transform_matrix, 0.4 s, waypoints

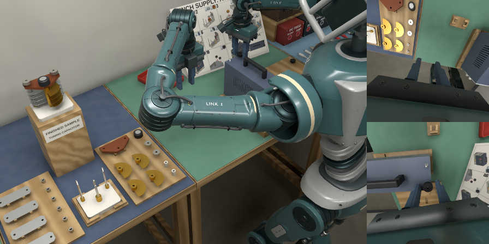R 488 -24 192, -1 -1 -100, 99 16 -1, 36. L 373 298 271, 0 0 -100, 0 -100 0, 34. Base. Camera -458 839 1001, 63 -40 -67, -57 -82 -4
right matrix: -0.158 0.987 -0.011 0.488 0.987 0.158 -0.006 -0.024 -0.005 -0.012 -1.000 0.192; gripper: 0.036
left matrix: 1.000 0.003 0.001 0.373 0.003 -1.000 0.001 0.298 0.001 -0.001 -1.000 0.271; gripper: 0.034
base: 0.000 0.000 0.000

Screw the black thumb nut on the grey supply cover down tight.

right matrix: -0.594 0.805 -0.007 0.488 0.805 0.594 -0.011 -0.024 -0.004 -0.012 -1.000 0.192
